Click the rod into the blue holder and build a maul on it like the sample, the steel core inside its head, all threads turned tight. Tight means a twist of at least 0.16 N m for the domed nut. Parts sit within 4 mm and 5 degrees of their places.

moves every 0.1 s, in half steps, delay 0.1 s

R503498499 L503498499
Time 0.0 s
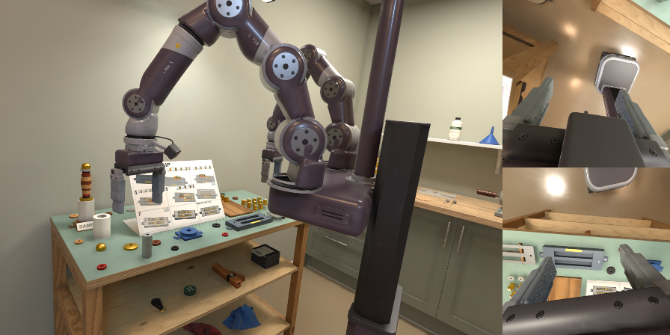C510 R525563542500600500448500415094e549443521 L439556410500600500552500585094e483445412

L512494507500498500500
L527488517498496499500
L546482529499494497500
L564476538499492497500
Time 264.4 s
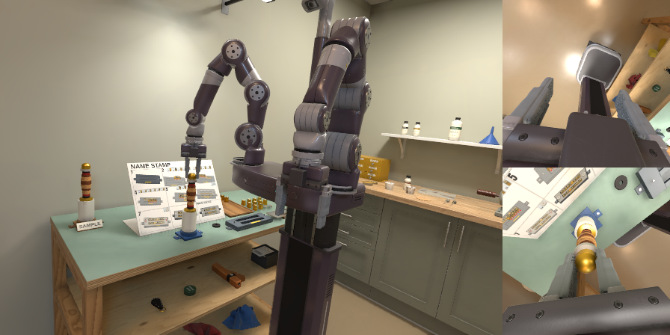C510 R446564525500600500599500511030e479445523 L533555409500600501418500557094e557443444

R500500500500612500500
R500500500500614500500
R500500500500614500500
R500500500500612500500
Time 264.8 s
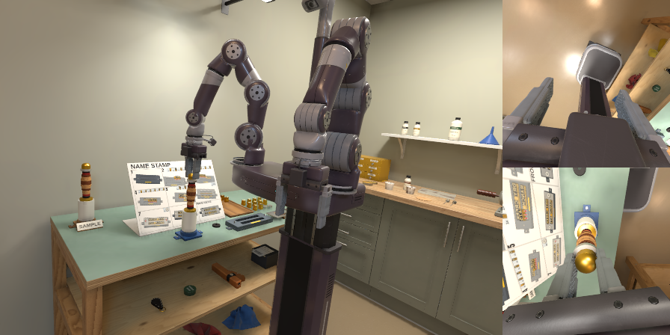C510 R446564525500600500575500434030e479445523 L533555409500600501418500557094e557443444

R500500500500612500500
R500500500500612500500
R500500500500614500500
R500500500500612500500
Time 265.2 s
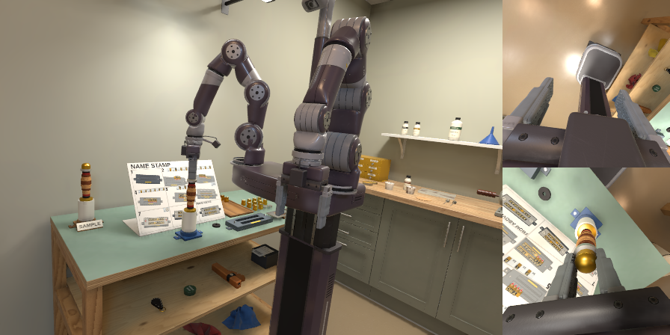C510 R446564525500600500503500400030e479445523 L533555409500600501418500557094e557443444

R500500500500612500500
R500500500500612500500
R500500500500612500500
R500500500500612500500
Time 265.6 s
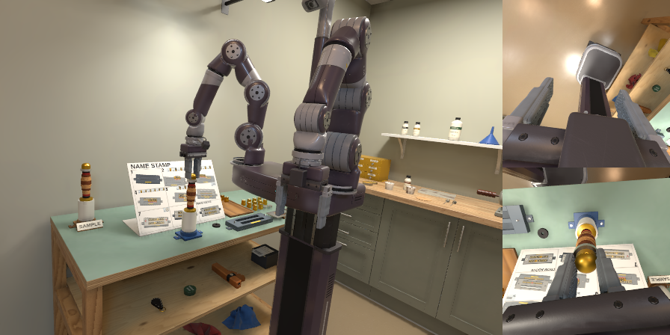C510 R446564525500600500429500430030e479445523 L533555409500600501418500557094e557443444

R500500500500612500500
R500500500500612500500
R500500500500612500500
R500500500501612498500
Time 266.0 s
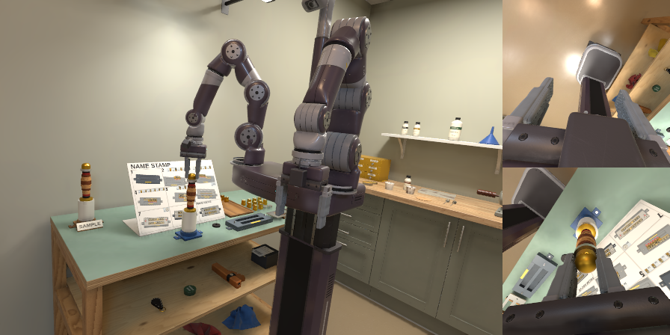C510 R446564525500600500400500504030e479445523 L533555409500600501418500557094e557443444

R500500500501612498500
R502500501500614500500
R502500501500612500500
R500500500500604500500
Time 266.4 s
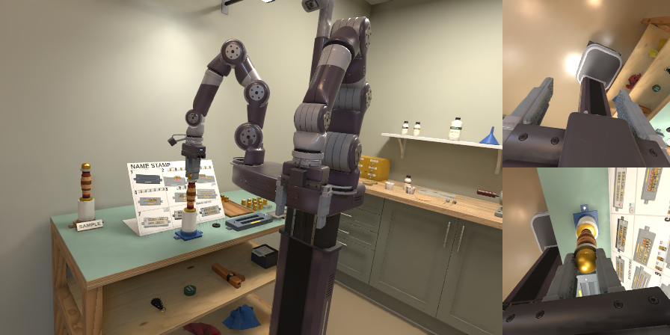C510 R446564525500600500436500576030e479445523 L533555409500600501418500557094e557443444

R500498500500566500500
hold
R502498501500504500500
hold
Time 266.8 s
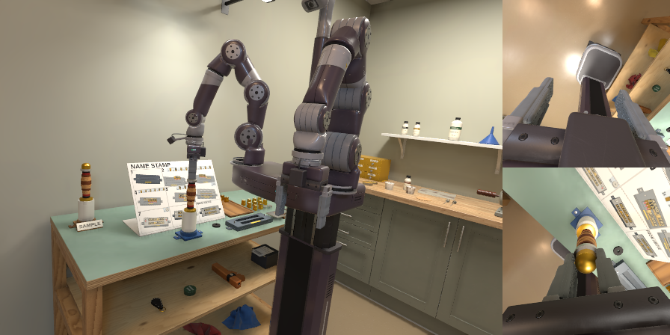C510 R446564525500600500480500598030e479445523 L533555409500600501418500557094e557444444

R500498500500500500512
hold
hold
R503500499
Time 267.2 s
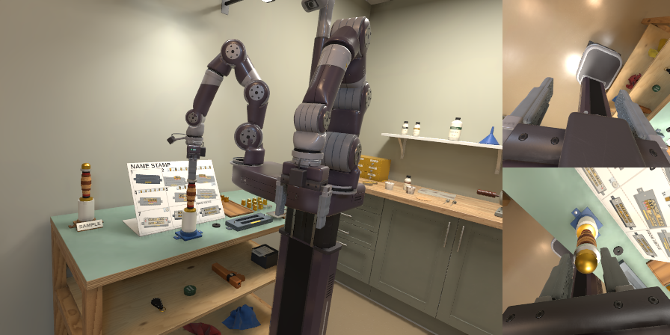C510 R446564525500600500480500598041e479445523 L533555409500600501418500557094e557443444

R503500499500492500500
R500500500500454500500
R500498500500414500500
R502498501500394500500
